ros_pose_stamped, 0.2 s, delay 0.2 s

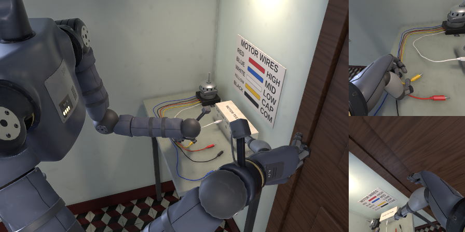R 592 -121 444, 9 96 -26, 100 -10 -1, 96, tips 15 -12 123, 21 106 124, 4 106 125, -13 107 122, -28 104 102. L 429 351 39, 31 30 -90, 70 -72 0, 8, tips 18 -31 106, 18 -63 108, 7 -44 74, -10 -40 66, -21 -40 60. Camera 413 -597 841, -4 81 -58, 100 3 -2
right_pose: {position: {x: 0.5922, y: -0.1215, z: 0.4439}, orientation: {x: -0.590, y: -0.531, z: -0.448, w: 0.412}}
right_gripper: {position: 0.0960}
right_thumb: {thumb_x: 0.0149, thumb_y: -0.0120, thumb_z: 0.1231}
right_index: {index_x: 0.0211, index_y: 0.1056, index_z: 0.1242}
right_middle: {middle_x: 0.0039, middle_y: 0.1063, middle_z: 0.1253}
right_ring: {ring_x: -0.0125, ring_y: 0.1067, ring_z: 0.1216}
right_little: {little_x: -0.0281, little_y: 0.1044, little_z: 0.1022}
left_pose: {position: {x: 0.4294, y: 0.3514, z: 0.0385}, orientation: {x: -0.904, y: -0.367, z: -0.205, w: 0.082}}
left_gripper: {position: 0.0079}
left_thumb: {thumb_x: 0.0176, thumb_y: -0.0307, thumb_z: 0.1062}
left_index: {index_x: 0.0180, index_y: -0.0634, index_z: 0.1075}
left_middle: {middle_x: 0.0066, middle_y: -0.0439, middle_z: 0.0741}
left_ring: {ring_x: -0.0098, ring_y: -0.0404, ring_z: 0.0659}
left_little: {little_x: -0.0211, little_y: -0.0395, little_z: 0.0599}

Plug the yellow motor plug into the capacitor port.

right_pose: {position: {x: 0.5926, y: -0.1210, z: 0.4439}, orientation: {x: -0.590, y: -0.530, z: -0.448, w: 0.412}}
left_pose: {position: {x: 0.4321, y: 0.3563, z: 0.0330}, orientation: {x: -0.905, y: -0.362, z: -0.204, w: 0.084}}
left_gripper: {position: 0.0107}
left_thumb: {thumb_x: 0.0176, thumb_y: -0.0277, thumb_z: 0.1062}
left_index: {index_x: 0.0180, index_y: -0.0664, index_z: 0.1075}
left_middle: {middle_x: 0.0066, middle_y: -0.0433, middle_z: 0.0735}
left_little: {little_x: -0.0217, little_y: -0.0396, little_z: 0.0594}
